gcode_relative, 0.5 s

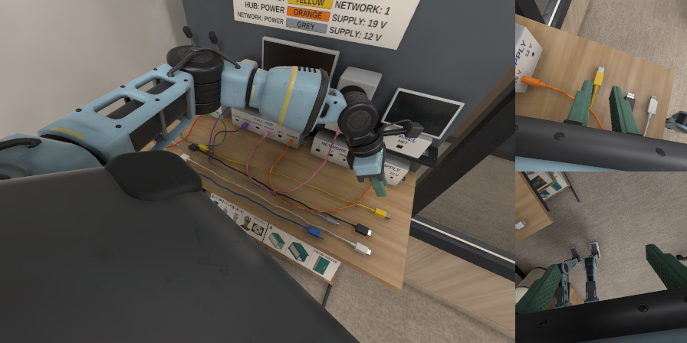R 433 -276 306, 0 0 -100, 0 -100 0, 110. L 593 46 105, 18 -55 -81, -94 -33 1, 24. Base. Head 44 50. Camera 174 54 513, 46 45 -77, 70 -71 0

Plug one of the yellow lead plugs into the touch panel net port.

T2 G91 G1 X7.9 Y-28.2 Z-49.3 A-0.2 B0.2 C-3.2 S23.7
